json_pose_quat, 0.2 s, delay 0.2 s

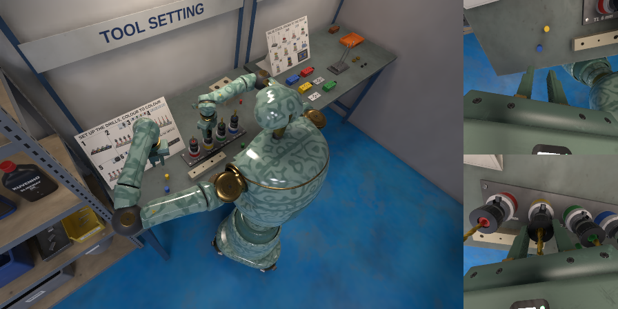R 432 45 131, 1 0 -100, 38 -93 0, 40. L 353 354 242, 0 0 -100, -43 -90 0, 24. Base. Camera -184 490 1069, 39 -40 -83, -64 -76 7
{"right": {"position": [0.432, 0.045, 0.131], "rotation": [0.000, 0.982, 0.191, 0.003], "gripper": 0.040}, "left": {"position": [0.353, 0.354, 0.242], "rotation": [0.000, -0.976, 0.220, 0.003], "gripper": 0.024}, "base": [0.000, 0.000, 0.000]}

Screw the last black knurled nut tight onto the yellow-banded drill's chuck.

{"right": {"position": [0.431, 0.045, 0.128], "rotation": [0.003, 0.982, 0.191, 0.005], "gripper": 0.030}}
